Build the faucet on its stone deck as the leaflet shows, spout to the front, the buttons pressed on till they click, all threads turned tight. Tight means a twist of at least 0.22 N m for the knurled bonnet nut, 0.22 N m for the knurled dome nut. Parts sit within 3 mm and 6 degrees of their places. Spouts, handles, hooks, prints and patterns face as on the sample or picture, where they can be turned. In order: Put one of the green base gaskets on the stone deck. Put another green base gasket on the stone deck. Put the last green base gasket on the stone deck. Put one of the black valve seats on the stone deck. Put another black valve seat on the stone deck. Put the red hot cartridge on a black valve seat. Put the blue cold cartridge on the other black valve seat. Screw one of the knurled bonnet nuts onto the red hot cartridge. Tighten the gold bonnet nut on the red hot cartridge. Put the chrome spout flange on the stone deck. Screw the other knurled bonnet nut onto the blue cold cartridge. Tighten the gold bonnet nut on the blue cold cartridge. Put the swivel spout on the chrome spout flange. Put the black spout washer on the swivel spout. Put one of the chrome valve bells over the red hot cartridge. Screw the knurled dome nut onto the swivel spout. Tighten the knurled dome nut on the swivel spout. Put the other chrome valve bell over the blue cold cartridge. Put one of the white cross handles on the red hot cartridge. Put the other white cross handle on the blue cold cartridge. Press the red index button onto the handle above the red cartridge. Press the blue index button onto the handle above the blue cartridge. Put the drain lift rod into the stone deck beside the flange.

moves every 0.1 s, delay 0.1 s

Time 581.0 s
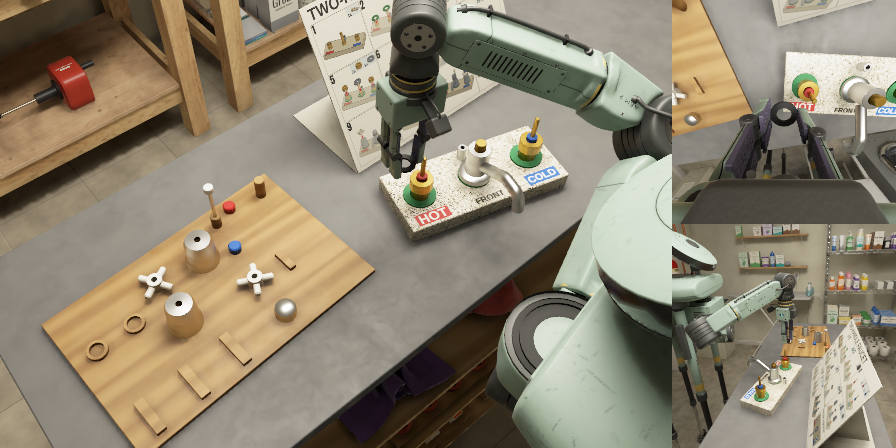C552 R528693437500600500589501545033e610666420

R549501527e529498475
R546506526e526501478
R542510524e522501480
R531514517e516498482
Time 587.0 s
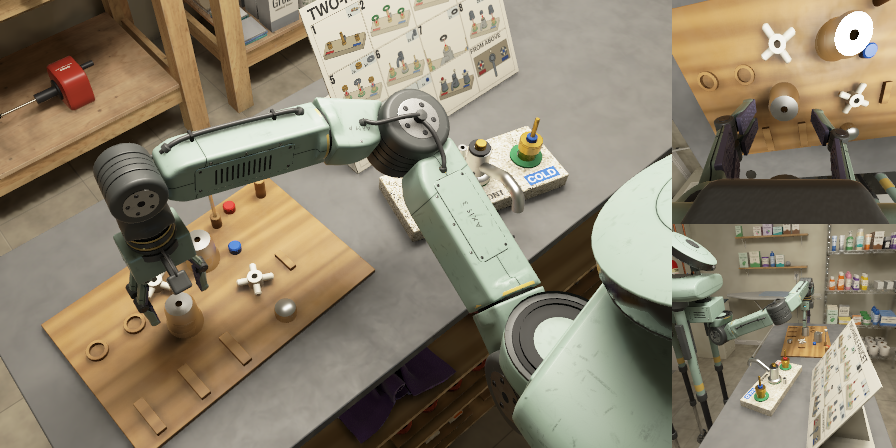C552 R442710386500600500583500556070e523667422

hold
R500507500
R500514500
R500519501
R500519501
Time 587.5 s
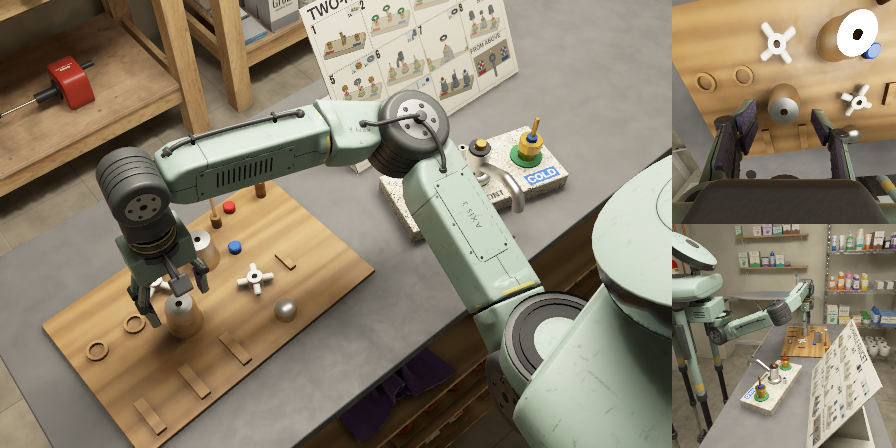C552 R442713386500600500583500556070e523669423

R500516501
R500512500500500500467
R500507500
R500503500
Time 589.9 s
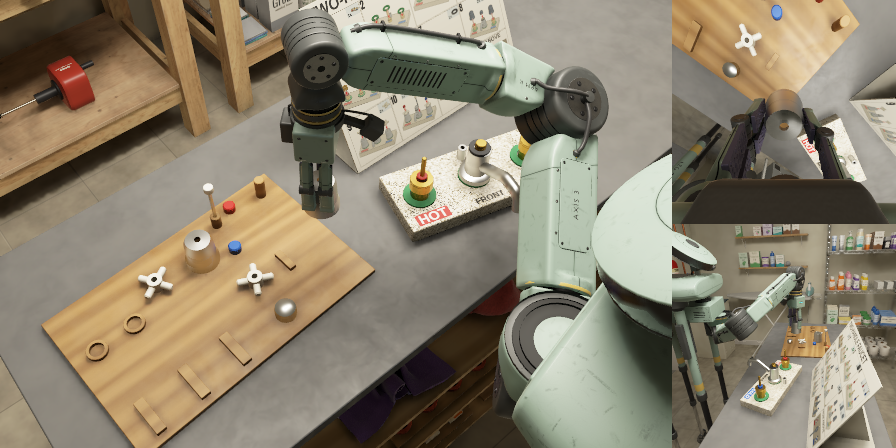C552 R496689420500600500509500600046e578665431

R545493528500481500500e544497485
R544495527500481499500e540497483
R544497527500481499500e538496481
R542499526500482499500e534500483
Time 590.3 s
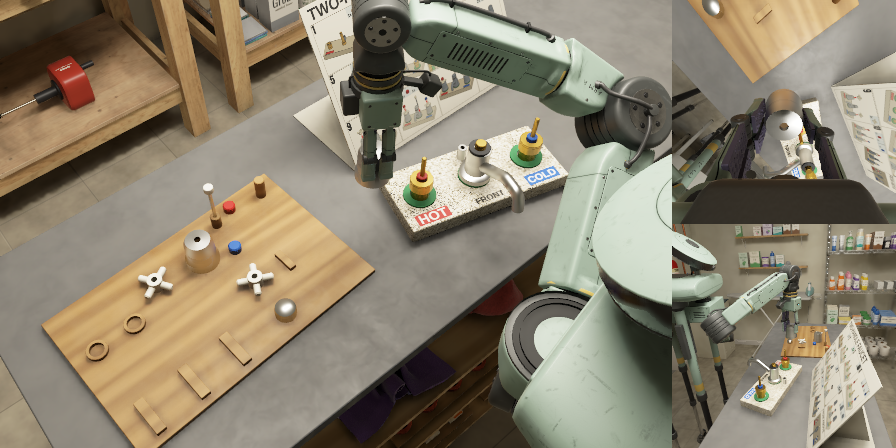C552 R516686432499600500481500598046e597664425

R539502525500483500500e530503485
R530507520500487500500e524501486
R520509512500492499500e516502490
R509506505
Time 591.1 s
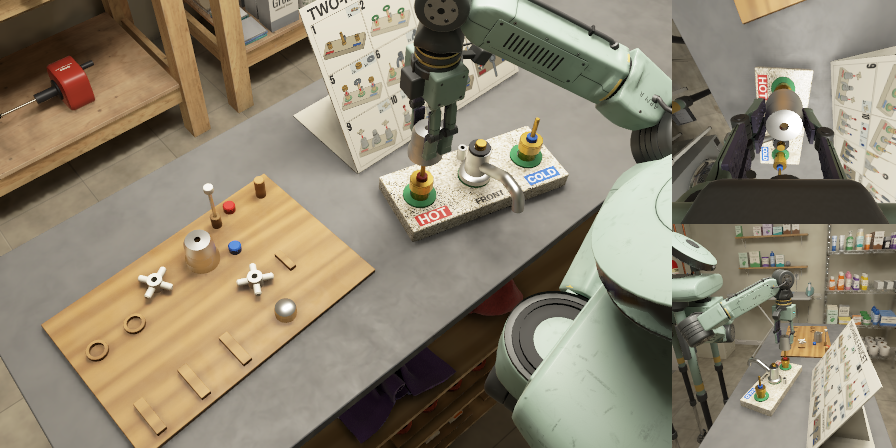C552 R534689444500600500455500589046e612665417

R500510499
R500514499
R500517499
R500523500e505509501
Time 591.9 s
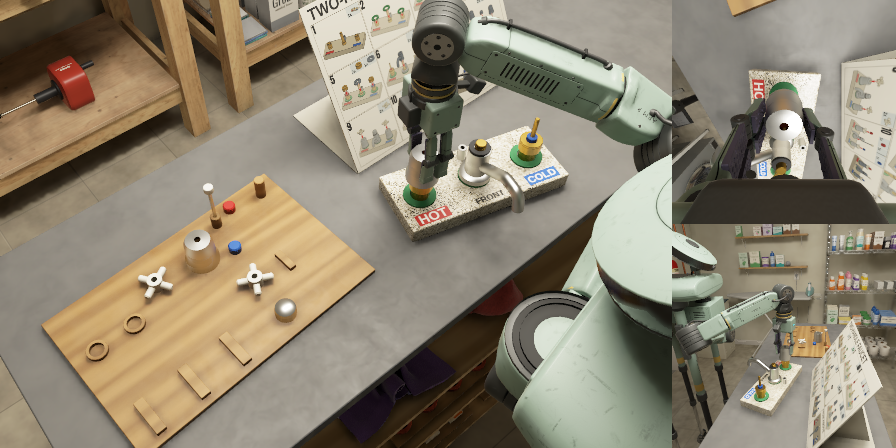C552 R534704443500600500455500589046e616672418

R500516500e504496495
R500512500500500500500e503501498
R500511500e502504500
R500507500
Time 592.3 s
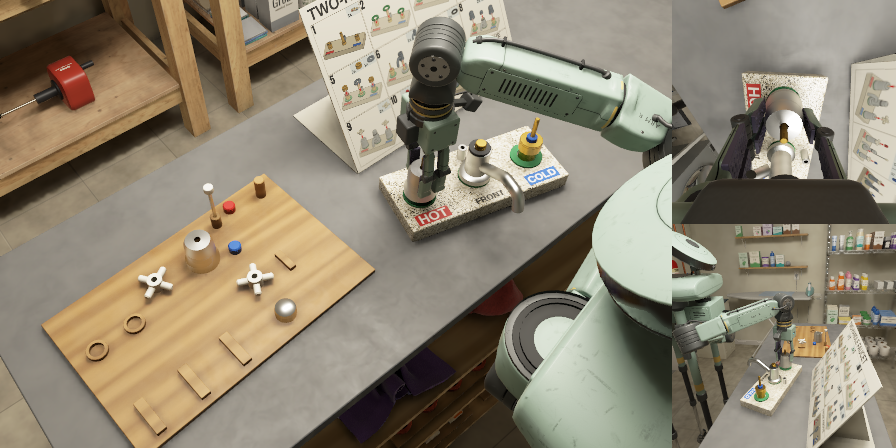C552 R534712443500600500455500590046e618671416

hold
hold
R500501500500500500515
hold
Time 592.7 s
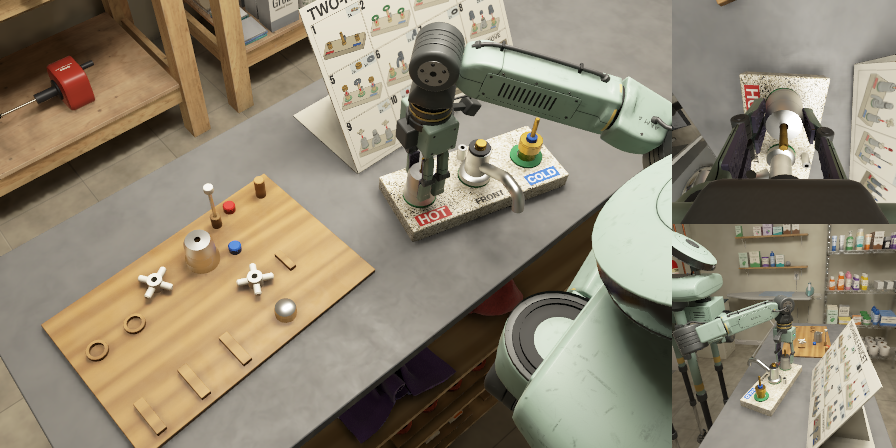C552 R534713443500600500455500590046e618672416

hold
hold
hold
hold
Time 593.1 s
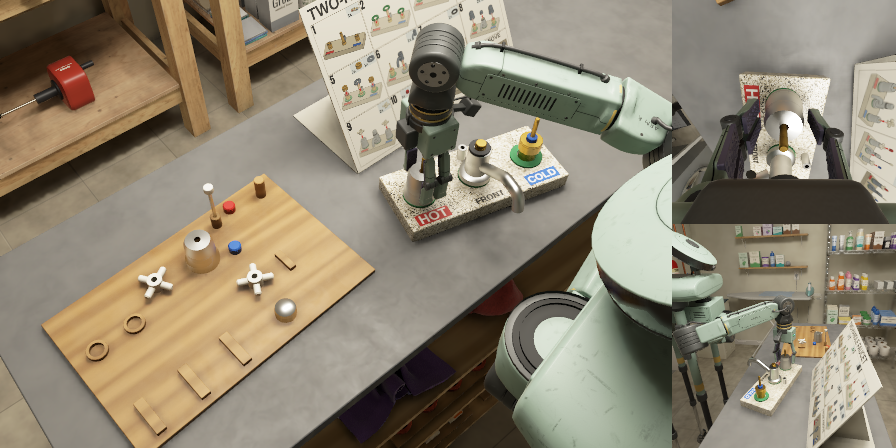C552 R534714443500600500455500590061e618672416

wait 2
R500491500
R499480499500499500500
R496468496500495500500
R491462491500490500500e487483501
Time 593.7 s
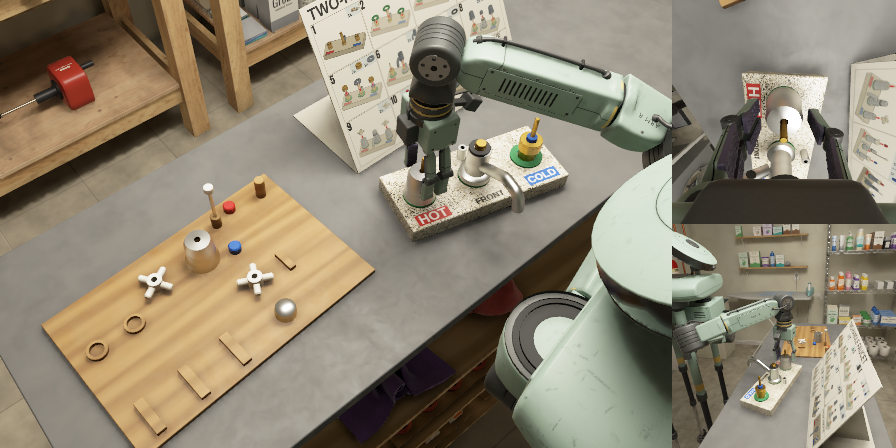C552 R534710443500600500455500589061e617671416

R481466481500485500500e482482504
R471474472500482500491e476484508
R466487466500482500500e473490512
R464498465500482500500e472493513
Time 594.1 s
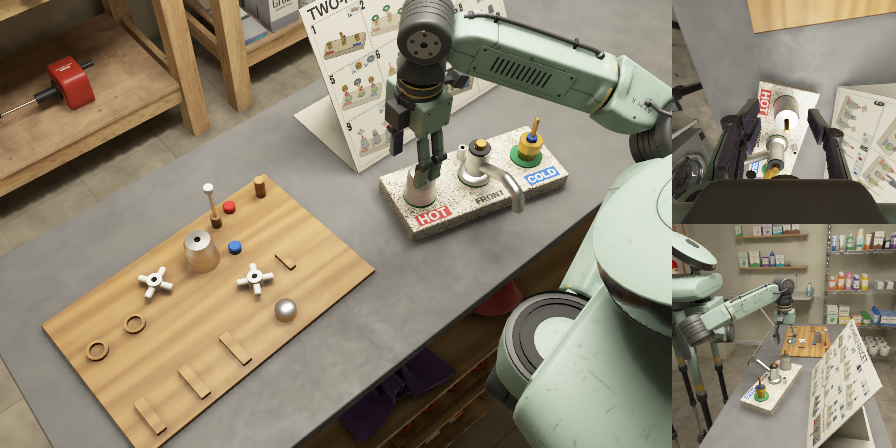C552 R526696436500600500438499579061e610664418

R464505465499482500500e471496514
R465510465499482500500e469498514
R465514466500482500500e468500514
R466516467500482500500e466501513
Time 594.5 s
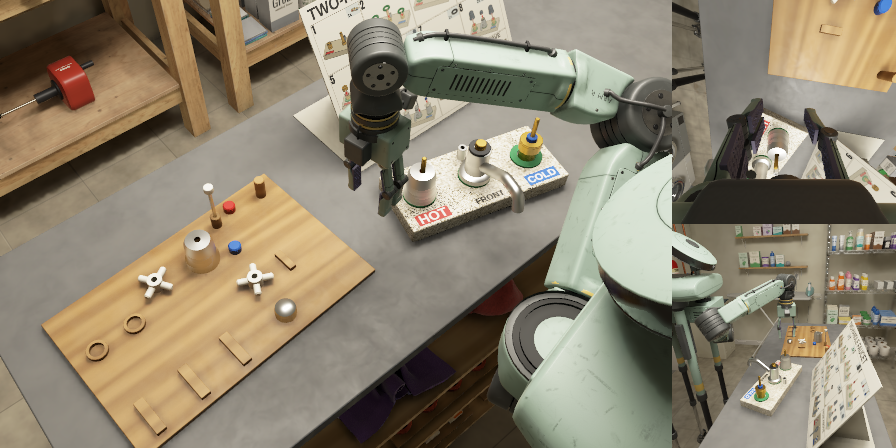C552 R509698419500600500418500557052e594661425

R466518467499482501500e464502512
R467520467499483501500e463503511
R467522467500482501500e459504510
R467523468500482501500e459506509
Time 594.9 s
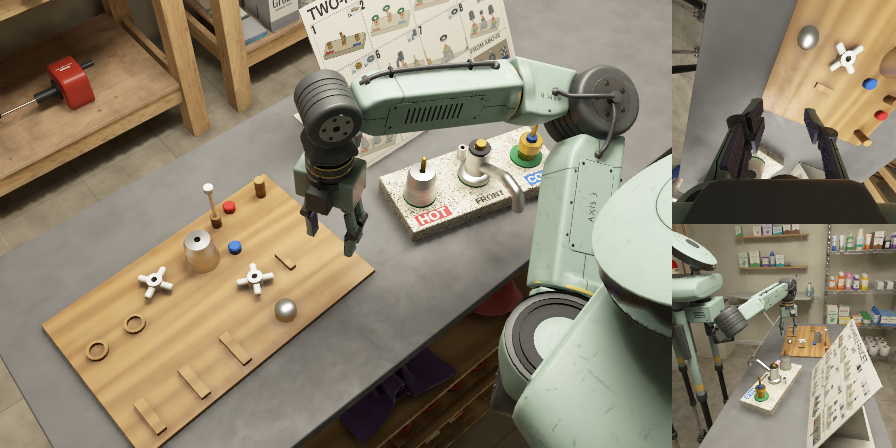C552 R496704407500600500407500536052e582662429

R470523471500483501500e460507507
R473523473499485500500e460516509
R480519480499489500500e467523510
R487515487500494501500e478520507
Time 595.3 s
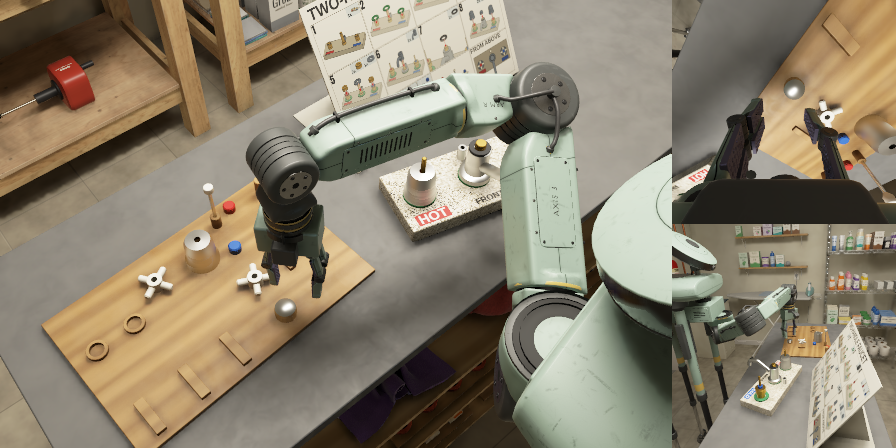C552 R484714394501600500401501512052e564665432

R494508494e490510503
Re498502500
hold
hold
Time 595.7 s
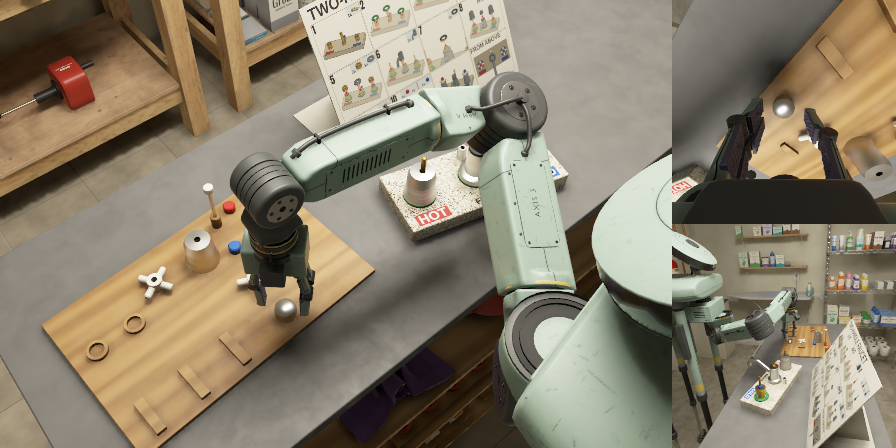C552 R480718390500600500400500507052e558670434

R500508501
R500516501
R500518500
R500514500500499500472
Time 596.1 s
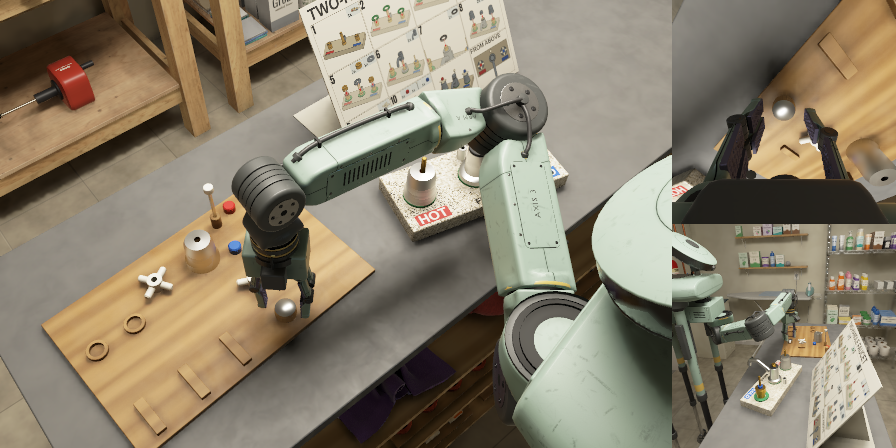C552 R480723390500600500400500507052e558673435

R500509500
hold
hold
R500500500
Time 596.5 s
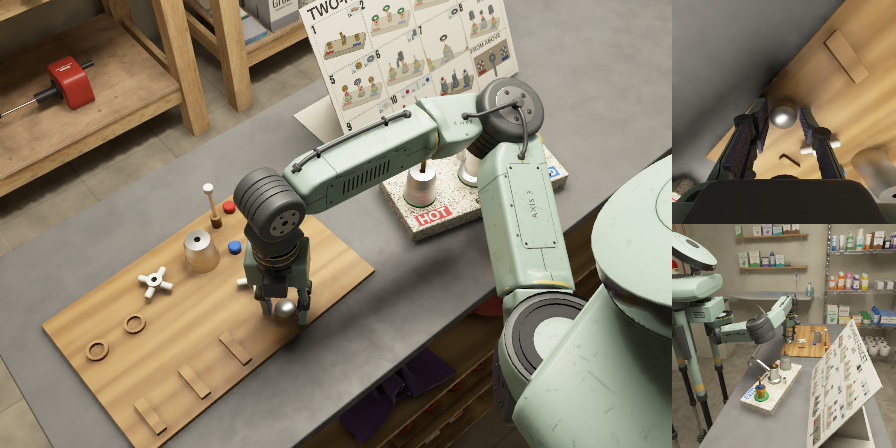C552 R480726390500600500400500506037e558674435

hold
hold
R503491502e504493498
R507480505500499500500e510491498
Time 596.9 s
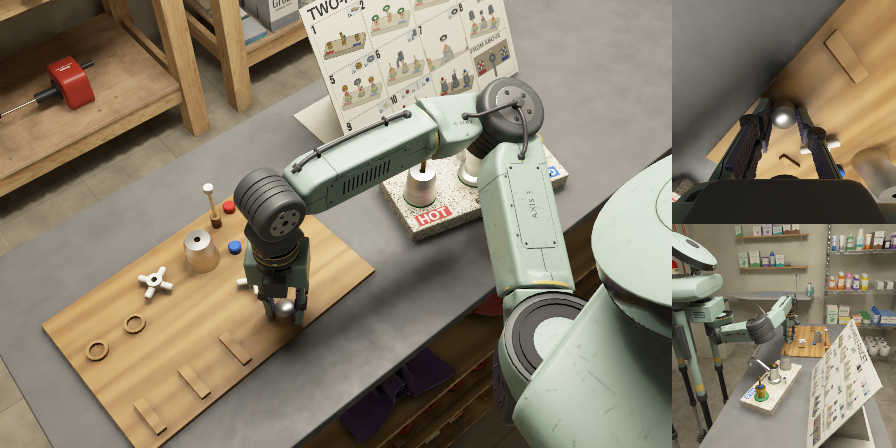C552 R480726390500600500400500506032e558674435

R516473513500495500490e520494499
R526471522500491500500e531500500
R533471527499489499500e538503500
R537473530500488499500e544498496
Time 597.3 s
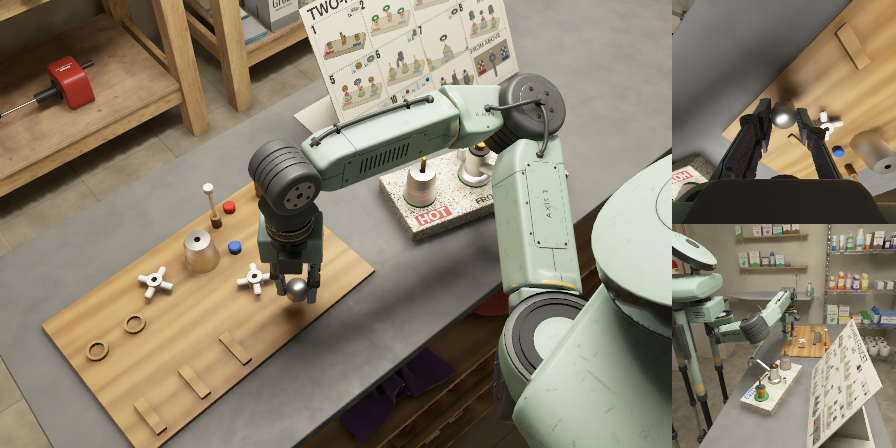C552 R486716396499600500400499499032e566672435

R538477531500488499500e546493491
R539478532500487499500e549491487
R540479533500487500500e547494485
R540481533501488500500e545495483
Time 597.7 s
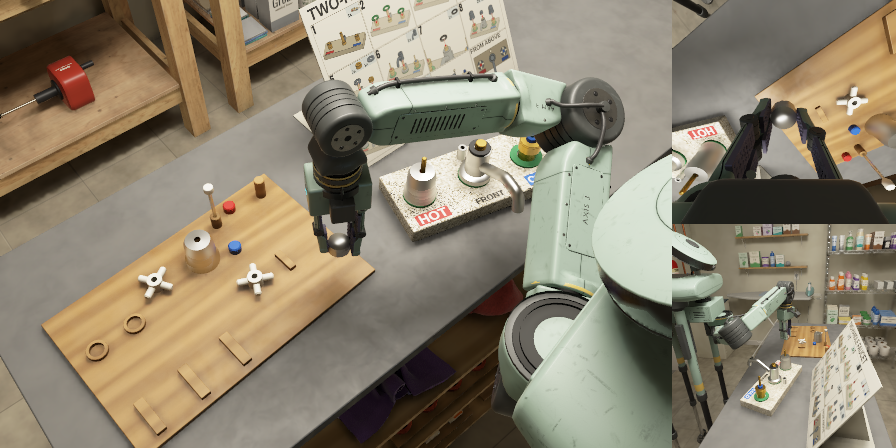C552 R502705409500600500402499481032e586671432

R540483533500488499500e541494481
R541483534500488499500e540490476
R540485533500488499500e537489475
R540486533501488499500e532494478
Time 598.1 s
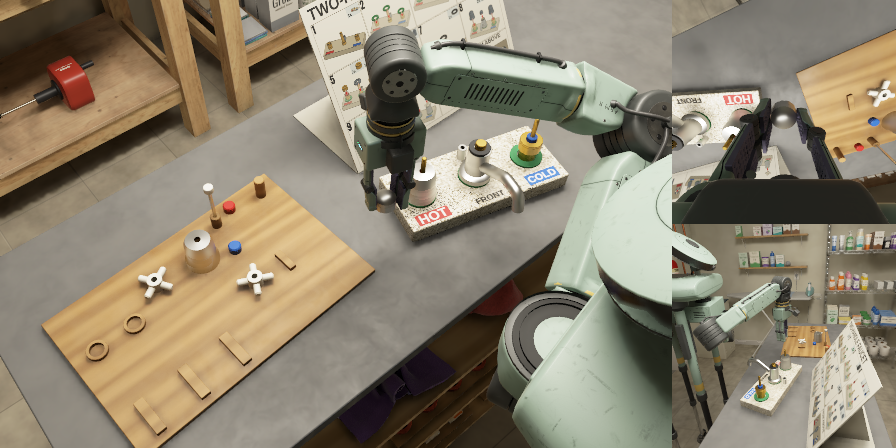C552 R520697423499600499407499464032e605668423

R541488534501488500500e527496479
R542490535500487500500e525499480
R541493534500487499500e522498481
R541496534501488499500e519499483
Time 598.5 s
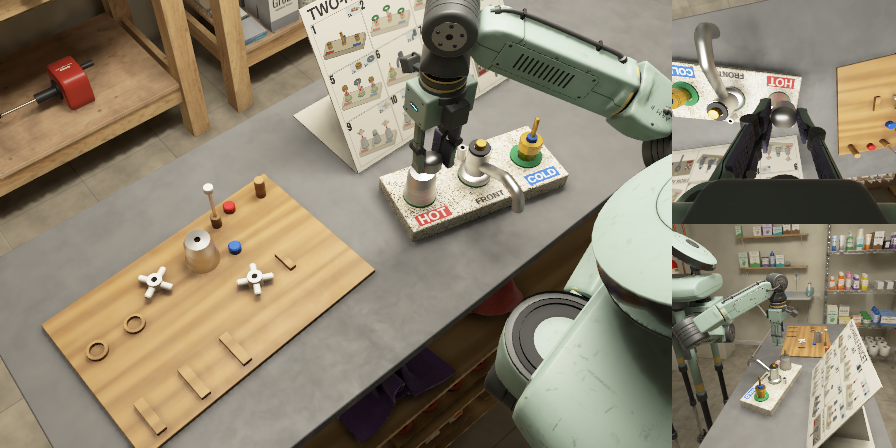C552 R540692439499600499416499445032e619667412

R540502533501488500500e516507489
R536508530500489500500e514514494
R525514521500492499500e511509494
R512516511501495499500e508499491
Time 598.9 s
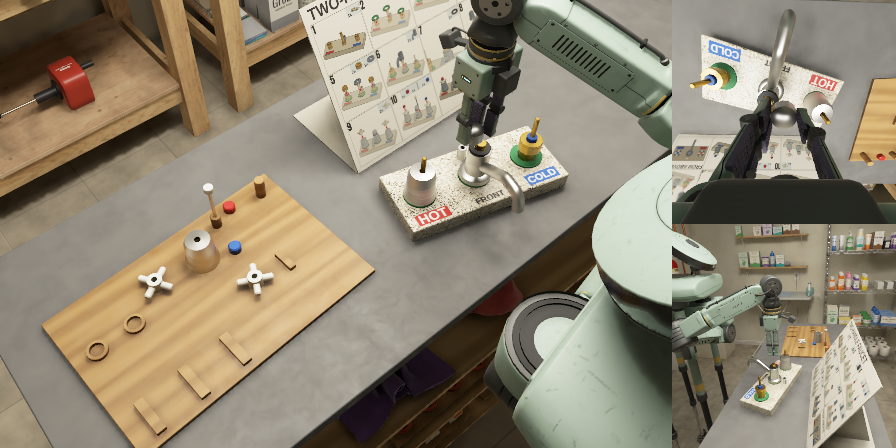C552 R554693451499600499425499434032e625670409

R504511504e505497493
R501504501e502498497
hold
hold
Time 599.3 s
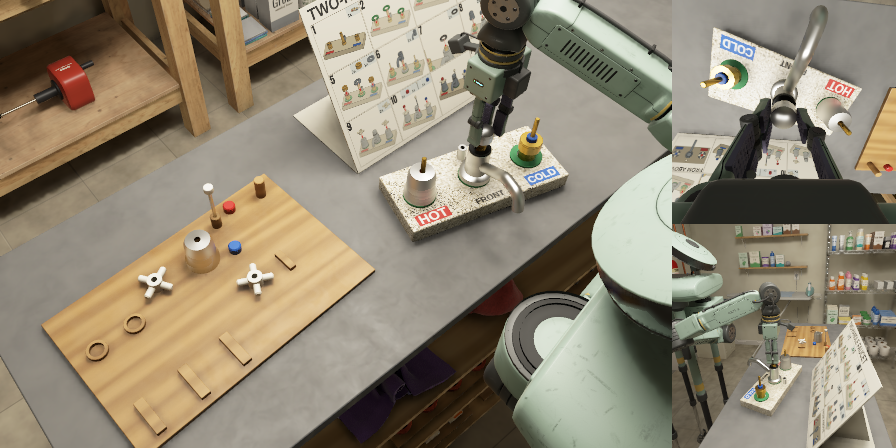C552 R558697454500600500428500430032e627669406

R499504499
R499508499
R500511500
R500509500
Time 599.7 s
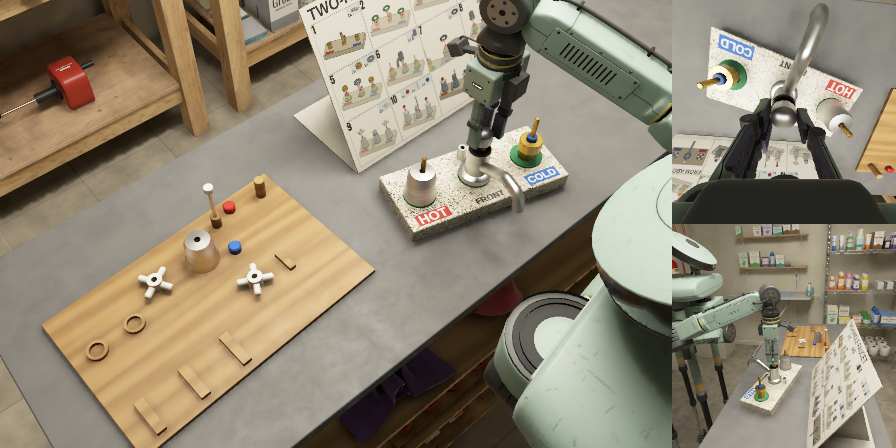C552 R558699454500600500428500430032e628671407

R499505500
hold
hold
R499503500500511500500e501495496
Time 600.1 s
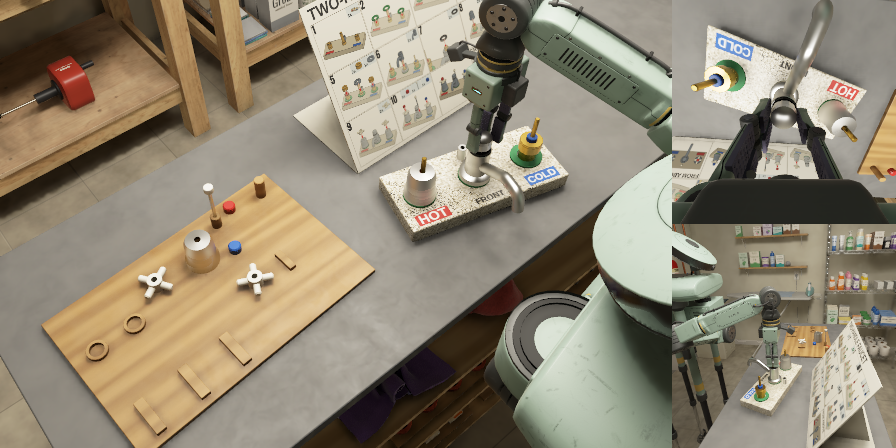C552 R558701454500600500428500430032e628672407

R499503500500523500500
R499503500500537500500e500484490
R499503500500549500500e500486491
R499503500500555500500e501494495
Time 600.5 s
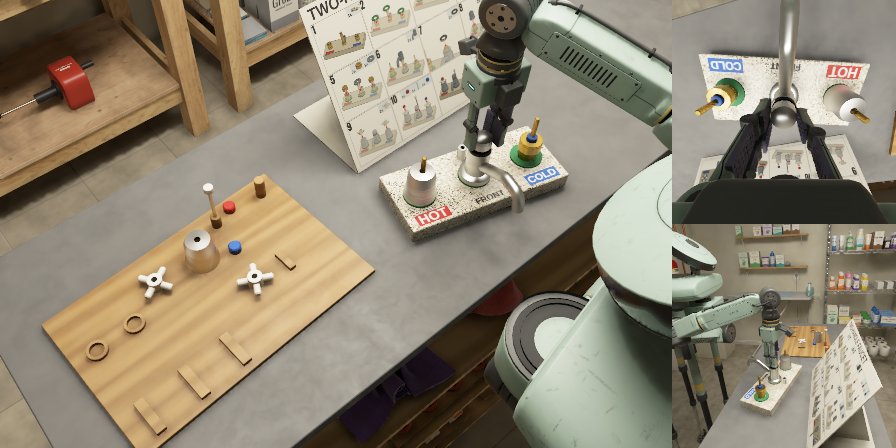C552 R558701454500600500407500464032e628668404

R499503499500554500500e501500499
R499503499500555500500e501502500
R499503499500555500500e500500500
R499503499500554500500e500500500
